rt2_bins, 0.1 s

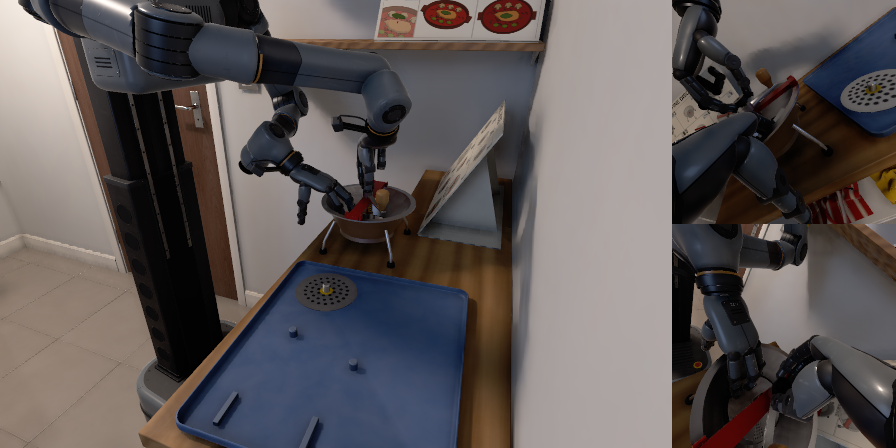R 532 94 153, 0 0 -100, -56 83 0, 21, tips 17 28 123, 25 65 124, 6 66 124, -14 43 56. L 441 58 56, 17 4 -99, -95 -26 -17, 96, tips 17 13 122, 29 -107 123, 6 -109 124, -18 -107 121. Base. Camera 901 -637 467, -47 76 -45, 85 52 -1

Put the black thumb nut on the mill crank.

0 127 129 129 126 127 104 237 128 128 128 128 128 128 128 128 128 128 128 128 128 128 128 128 128 128 0 128 128 128 128 128 128 128 128 128 128 128 128 128 128 128
